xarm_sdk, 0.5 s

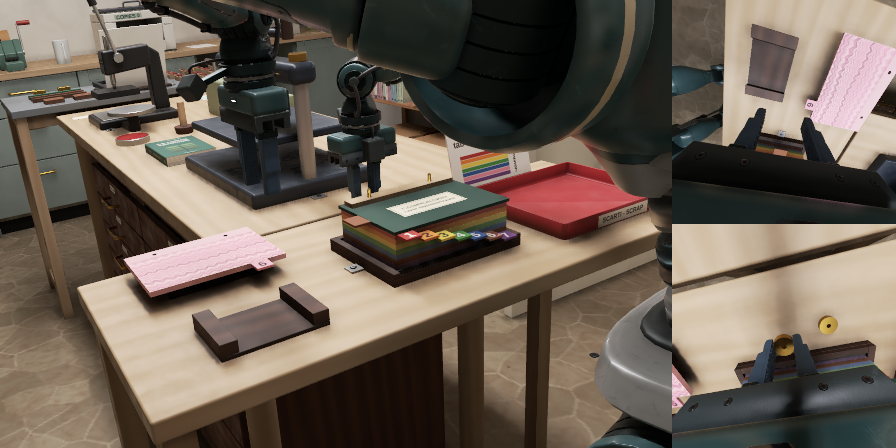R 587 -108 54, 1 -1 -100, -14 -99 0, 25. L 465 171 181, 0 0 -100, 99 -14 0, 50. Base. Camera -252 615 423, 74 -58 -35, -64 -77 -8
right.set_servo_cartesian([586.8, -108.5, 53.9, 179.8, -0.8, -8.2])
right.set_gripper_position(193)
left.set_servo_cartesian([465.4, 171.5, 181.0, -180.0, -0.2, 81.7])
left.set_gripper_position(388)
base.move(0.0, 0.0, 0.0)

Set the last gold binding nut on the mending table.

right.set_servo_cartesian([586.3, -108.4, 21.3, 179.8, -1.0, -8.0])
right.set_gripper_position(124)
left.set_servo_cartesian([465.5, 171.1, 181.1, -180.0, -0.2, 81.7])
base.move(-0.1, 0.2, 0.0)
